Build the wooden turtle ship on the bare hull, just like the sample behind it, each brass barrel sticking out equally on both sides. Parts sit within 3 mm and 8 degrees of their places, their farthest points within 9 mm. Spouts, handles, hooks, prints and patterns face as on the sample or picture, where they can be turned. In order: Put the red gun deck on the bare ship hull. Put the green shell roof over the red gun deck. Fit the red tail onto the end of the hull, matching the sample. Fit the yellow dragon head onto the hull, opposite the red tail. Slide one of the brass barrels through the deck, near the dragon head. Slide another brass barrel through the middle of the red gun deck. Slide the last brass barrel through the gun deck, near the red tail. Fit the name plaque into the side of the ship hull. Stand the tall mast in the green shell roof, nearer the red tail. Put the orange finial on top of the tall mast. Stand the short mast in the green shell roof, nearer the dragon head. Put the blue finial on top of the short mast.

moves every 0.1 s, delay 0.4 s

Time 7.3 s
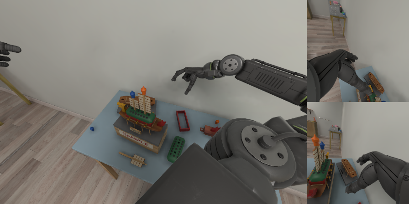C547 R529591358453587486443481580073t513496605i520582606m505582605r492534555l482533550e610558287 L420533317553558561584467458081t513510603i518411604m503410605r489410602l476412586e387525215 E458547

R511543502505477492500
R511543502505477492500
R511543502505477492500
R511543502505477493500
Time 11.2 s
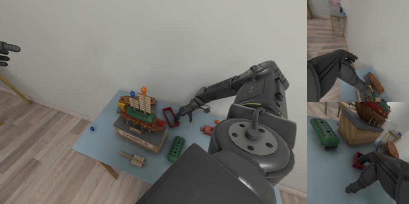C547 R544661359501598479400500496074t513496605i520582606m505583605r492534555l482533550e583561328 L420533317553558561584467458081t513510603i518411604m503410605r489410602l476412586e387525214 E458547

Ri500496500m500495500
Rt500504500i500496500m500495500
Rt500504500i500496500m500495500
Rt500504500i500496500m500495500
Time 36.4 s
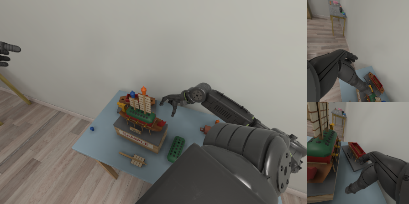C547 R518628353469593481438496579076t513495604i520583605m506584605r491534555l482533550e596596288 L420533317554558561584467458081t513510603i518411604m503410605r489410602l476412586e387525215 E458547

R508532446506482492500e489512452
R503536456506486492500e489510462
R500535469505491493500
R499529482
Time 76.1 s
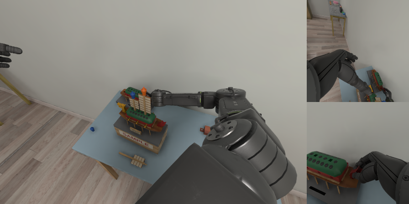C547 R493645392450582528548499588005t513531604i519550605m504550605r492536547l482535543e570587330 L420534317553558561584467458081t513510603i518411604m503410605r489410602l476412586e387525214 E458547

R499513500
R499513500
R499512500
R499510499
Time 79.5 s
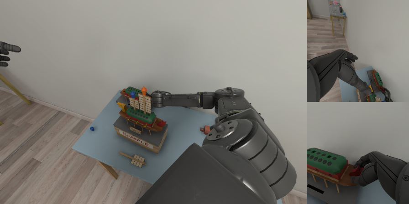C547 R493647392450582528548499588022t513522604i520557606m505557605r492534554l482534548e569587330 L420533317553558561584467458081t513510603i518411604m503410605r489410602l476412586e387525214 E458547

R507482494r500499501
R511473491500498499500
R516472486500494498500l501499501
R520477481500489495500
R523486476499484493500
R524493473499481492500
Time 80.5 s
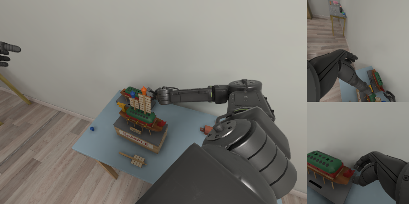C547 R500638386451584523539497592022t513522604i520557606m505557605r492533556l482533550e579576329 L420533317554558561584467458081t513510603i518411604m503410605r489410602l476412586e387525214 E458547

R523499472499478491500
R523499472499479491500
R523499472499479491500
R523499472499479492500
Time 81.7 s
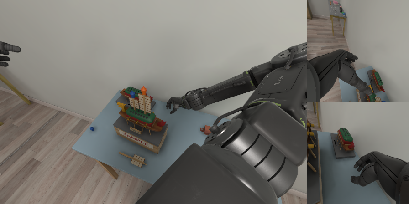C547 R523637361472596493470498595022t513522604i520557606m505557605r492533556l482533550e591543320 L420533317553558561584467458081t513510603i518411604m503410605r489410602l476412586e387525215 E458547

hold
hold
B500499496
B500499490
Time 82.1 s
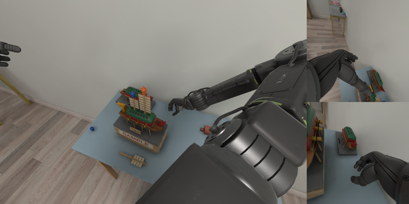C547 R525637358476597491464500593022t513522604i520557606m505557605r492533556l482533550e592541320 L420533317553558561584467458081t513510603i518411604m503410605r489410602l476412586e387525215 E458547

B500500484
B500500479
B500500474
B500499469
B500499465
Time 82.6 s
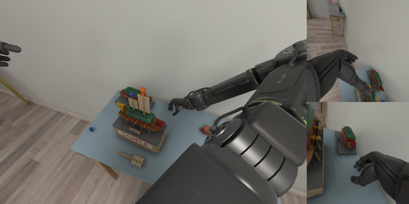C547 R525637358476597491464500593022t513522604i520557606m505557605r492533556l482533550e592541320 L420533317554558561584467458081t513510603i518411604m503410605r489410602l476412586e387525215 E458547

B500500460
B500500455
B500500450
B500499445
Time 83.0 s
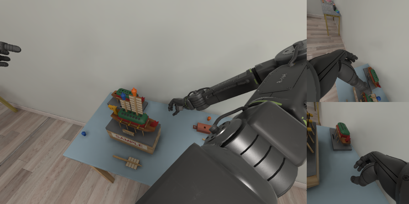C547 R525637358476597491464500593022t513522604i520557606m505557605r492533556l482533550e592541320 L420533317553558561584467458081t513510603i518411604m503410605r489410602l476412586e387525215 E458547

B500499441
B500499438
B500500434
B500499430
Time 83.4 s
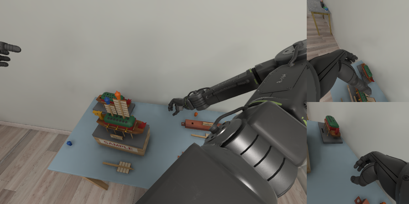C547 R525637358476597491464500593022t513522604i520557606m505557605r492533556l482533550e592541320 L420533317553558561584467458081t513510603i518411604m503410605r489410602l476412586e387525215 E458547

B500499427
B500499425
B500500422
B500499420
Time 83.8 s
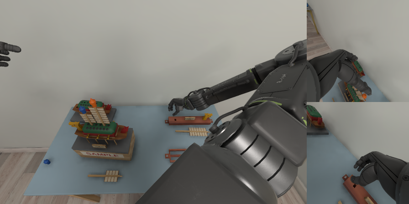C547 R525637358476597491464500593022t513522604i520557606m505557605r492533556l482533550e592541319 L420533317553558561584467458081t513510603i518411604m503410605r489410602l476412586e387525214 E458547

B500499418
B500499416
B500499414
B500499413
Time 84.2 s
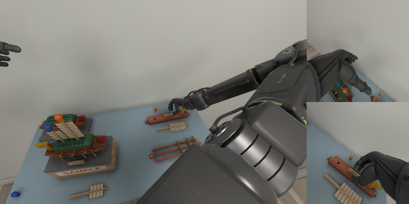C547 R525637358476597491464500593022t513522604i520557606m505557605r492533556l482533550e592541319 L420533317553558561584467458081t513510603i518411604m503410605r489410602l476412586e387525214 E458547

B500499412
B500499412
B500499412
B499499412
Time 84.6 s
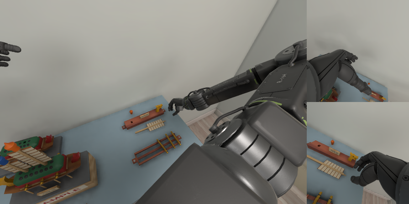C547 R525637358476597491464500593022t513522604i520557606m505557605r492533556l482533550e592541319 L420533317553558561584467458081t513510603i518411604m503410605r489410602l476412586e387525214 E458547

B499499413
B500499414
B500500415
B500500416
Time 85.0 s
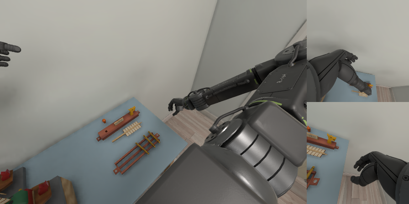C547 R525637358476597491464500593022t513522604i520557606m505557605r492533556l482533550e592541319 L420533317553558561584467458081t513510603i518411604m503410605r489410602l476412586e387525214 E458547

B500499418
B500499420
B500499422
B500499425
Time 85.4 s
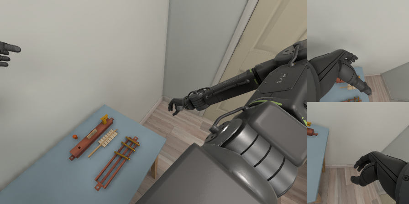C547 R525637358476597491464500593022t513522604i520557606m505557605r492533556l482533550e591541319 L420533317553558561584467458081t513510603i518411604m503410605r489410602l476412586e387525214 E458547

B500499428
R500499498 B500499432
B500500435
B500500439
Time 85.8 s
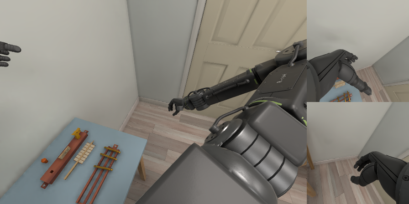C547 R525637358476597491464500593022t513522604i520557606m505557605r492533556l482533550e592541319 L420533317553558561584467458081t513510603i518411604m503410605r489410602l476412586e387525214 E458547

B500500442
B500499447
B500499451
B500499456
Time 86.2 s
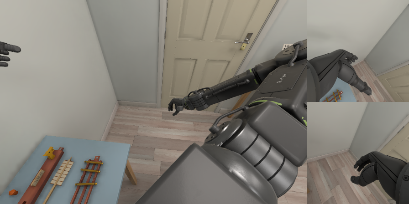C547 R525637358476597491464500593022t513522604i520557606m505557605r492533556l482533550e594541317 L420533317553558561584467458081t513510603i518411604m503410605r489410602l476412586e387525217 E458547

B500500460
B500500465
B500500470
B500500476
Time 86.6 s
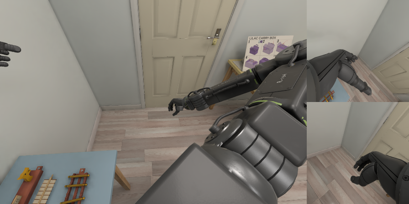C547 R525637358476597491464500593022t513522604i520557606m505557605r492533556l482533550e592541319 L420533317553558561584467458081t513510603i518411604m503410605r489410602l476412586e387525215 E458547

B500500481
B500500486
B500500491
hold
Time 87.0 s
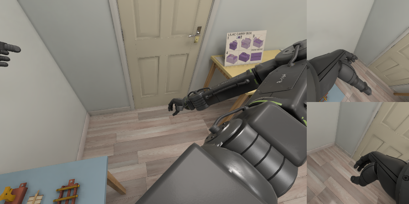C547 R525637358476597491464500593022t513522604i520557606m505557605r492533556l482533550e592541319 L420533317553558561584467458081t513510603i518411604m503410605r489410602l476412586e387525214 E458547

hold
hold
E505500
E521501
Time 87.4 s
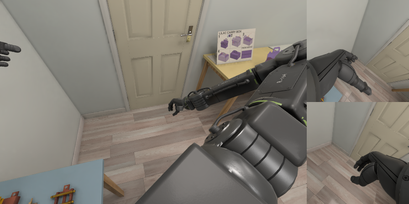C547 R525637358476597491464500593022t513522604i520557606m505557605r492533556l482533550e591541319 L420533317553558561584467458081t513510603i518411604m503410605r489410602l476412586e387525214 E458547

E545502
E574503
E602504
E627505
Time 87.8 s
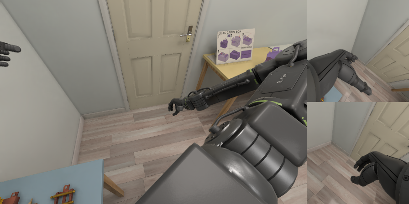C547 R525637358476597491464500593022t513522604i520557606m505557605r492533556l482533550e592541319 L420533317554558561584467457081t513510603i518411604m503410605r489410602l476412586e387525215 E458547

E647506
E662507
E671507
E674507
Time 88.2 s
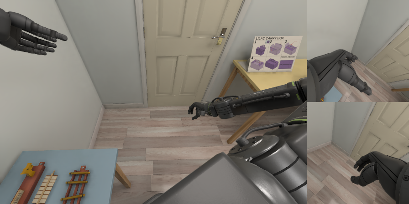C548 R550637350475597496483500599022t513522604i520557606m505557605r492533556l482533550e608541299 L439533331565558549574467441081t513510603i518411604m503410605r489410602l476412586e386525238 E470548

E670507
E661507
E645506
E625506
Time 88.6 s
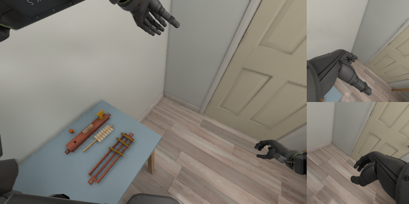C549 R616636287478597514553500585022t513522604i520557606m505557605r492533556l482533550e625540211 L520532346581558494517467407081t513510603i518411604m503410605r489410602l476412586e418524311 E511549

E599504
E570503
E540502
hold
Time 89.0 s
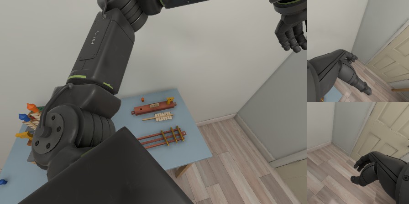C551 R627636208491597524593500538022t513522604i520557606m505557605r492533556l482533550e589539141 L584532312562558448459467415081t513510603i518411604m503410605r489410602l476412586e480524343 E547551

hold
hold
hold
hold
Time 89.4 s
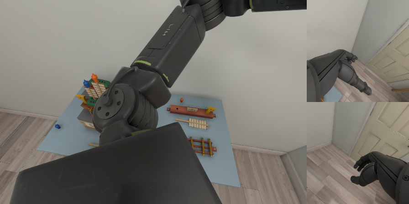C552 R605636157502597526600500495022t513522604i520557606m505557605r492533556l482533550e542539111 L610531269534558426427467440081t513510603i518411604m503410605r489410602l476412586e529523341 E572552

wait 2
Lr500502500
Li501500500m501500500r500521501l501508504
Li502500500r501546487l503534504
Lm502500500r502550465l506552486
Lr502532455l505543464
Ll503520464
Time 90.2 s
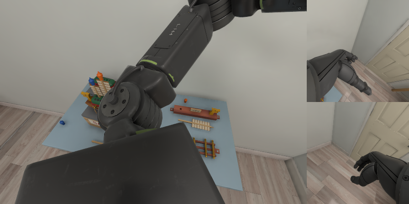C552 R603635154502597526600500493022t513522604i520557606m505557605r492533556l482533550e540539110 L610531267533558426426467442081t513510603i518411604m503410605r489410602l476412586e532523340 E573552

Ll500503478
Lr500500496
L498500502t500497501i500506501m500503500l500499496
L496504506499498501500t500491501i500512501m500509500
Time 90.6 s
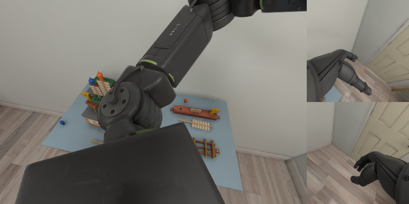C552 R603635154502597526600500493022t513522604i520557606m505557605r492533556l482533550e540539110 L610531267533558426426467442081t513510603i520411604m505411605r491465570l482465573e532523340 E573552

L493510511497496502500t500489501i500514501m500512500
L489520520494492505500t500488500i500512500m500512500
L486528528492489507500t500489500i500511500m500512500
L483535536490486509500t500488500i500511500m500512500
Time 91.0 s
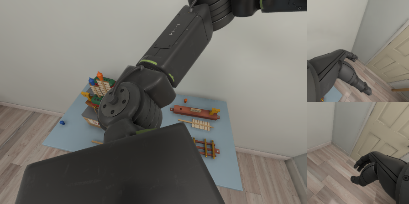C552 R603635154502597526600500493022t513522604i520557606m505557605r492533556l482533550e540539110 L610531267533558426426467442081t513510603i520413605m505411605r492466556l482468551e532523340 E573552

L481540540488484510500t500486500i500511500m500512500
L480542541488483510500t500489500i500505500m500510500
L480542541487483510500t500497500i500504500m500505500
L480541540488483511500t500497500m500503500
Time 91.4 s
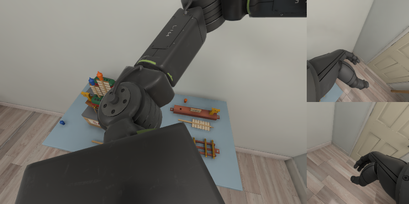C552 R603636154502597526600500493022t513522604i520557606m505557605r492533556l482533550e540539111 L608537272536556425432461438055t513496605i520430606m505426605r492466556l482467550e528527345 E573552

L481541538487483511500t500496499i500504499m500503499r500500499
L481540537488483511500t501486497i500507498m500507498r500500498l500500498
L482539536487483511500t500497500i500501500m500502500r500500499l501500500e469516511
L483537535487482511500t500503501i500497501m500498501r500500501
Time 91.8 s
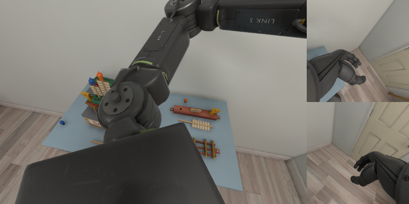C552 R603635154502597526600500493022t513522604i520557606m505557605r492533556l482533550e540539110 L603550285544549425449445434032t513483605i520439606m505439605r492466556l482467550e518535352 E573552

L483537534487482511500l500500501
L484536532488482511500
L485535531488483511500
L485534530488483511500
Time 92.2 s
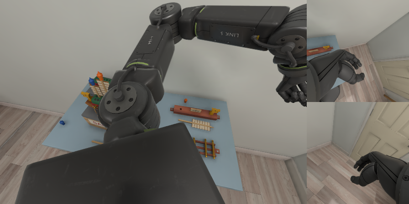C552 R603635154502597526600500493022t513522604i520557606m505557605r492533556l482533550e540539110 L597563297553544428469430435018t513475603i520445604m505444604r492466554l482467549e507542358 E573552

L486533530487483511500
L486532529487482511500
L487531528487482511500
L487530526488482511500
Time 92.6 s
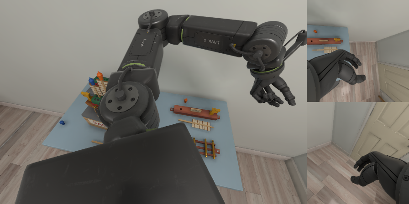C552 R603635154502597526600500493022t513522604i520557606m505557605r492533556l482533550e540539110 L593573307561541432489420441027t513481605i520441606m505441605r492466556l482467550e498547360 E573552

L488529525488483511500
L488527524488483511500
L489526523487483511500
L489526523487482511500
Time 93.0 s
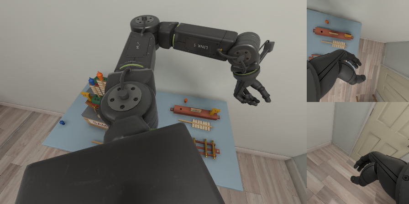C552 R603635154502597526600500493022t513522604i520557606m505557605r492533556l482533550e540539110 L589586318570540440512411456028t513481605i520441606m505440605r492466556l482467550e491550361 E573552

L489525522487482511500
L490524521487482511500
L491523520488483511500
L491522519488483511500
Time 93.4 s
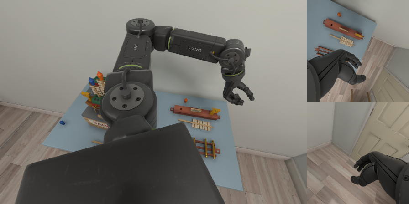C552 R603635154502597526600500493022t513522604i520557606m505557605r492533556l482533550e540539110 L586594326575541448529409470028t513481605i520441606m505440605r492466556l482467550e487552361 E573552

L492521518488483511500
L492520516487482511500
L493519515487482511500
L493518514487482511500
